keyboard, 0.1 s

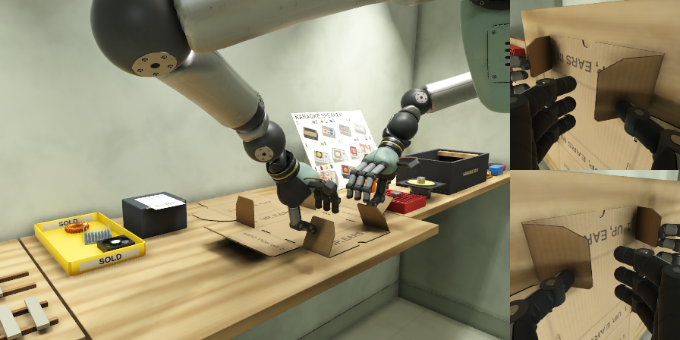R 264 247 900, -52 73 -45, -55 -68 -48, 41, tips 0 -31 145, 23 28 146, 0 28 146, -23 28 146. L 136 250 789, 51 74 44, -57 68 -47, 40, tips 0 31 145, 23 -27 147, 0 -27 147, -23 -27 147. Base. Camera 321, 0 19 98, 100 0 0

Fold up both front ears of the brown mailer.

R> a7 f8 s6 x1 L> d6 f8 w5 x1
